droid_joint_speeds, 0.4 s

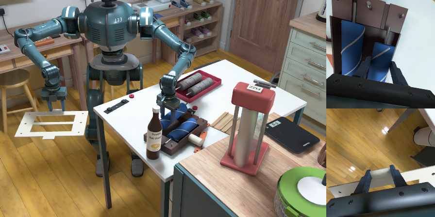R joints 95 35 -107 79 -83 77 -141, 547 -210 109, 1 0 -100, -5 100 0, 49. L joints 72 43 -72 68 -103 89 -18, 564 327 80, 1 -1 -100, -65 -76 0, 50. Torso joints 406. Base. Camera 1941 279 1099, -82 2 -57, 1 100 2

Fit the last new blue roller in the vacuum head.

[0.00, -0.01, 0.00, -0.02, 0.00, 0.00, 0.00, 0.64, -0.16, 0.04, -0.03, 0.30, -0.04, -0.11, 0.29, 0.61, 0.000, 0.000, 0.000, 0.000]
